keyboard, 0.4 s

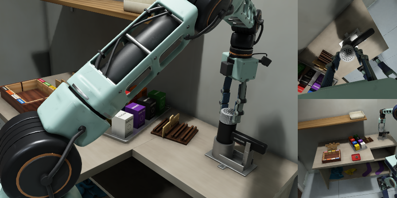R 275 388 802, 1 100 0, 35 0 -94, 54. Base. Camera 556, 2 41 91, 100 -5 0

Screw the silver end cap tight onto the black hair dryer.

> s1 e46 x9
